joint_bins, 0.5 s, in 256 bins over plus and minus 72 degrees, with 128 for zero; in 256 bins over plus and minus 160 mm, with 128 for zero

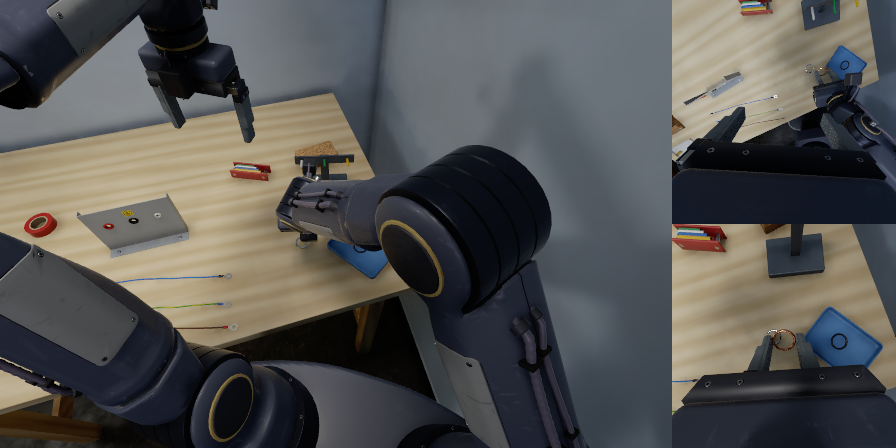R joints -61 59 -14 91 -33 28 61, 439 193 95, 44 15 -89, 32 -95 0, 34. L joints 0 5 0 82 -20 93 -1, 400 324 361, 0 0 -100, 0 -100 0, 110. Torso joints 482. Camera 42 22 705, 55 16 -82, 28 -96 0

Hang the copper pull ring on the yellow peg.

106 142 76 140 119 77 151 0 128 128 128 128 128 128 128 255 128
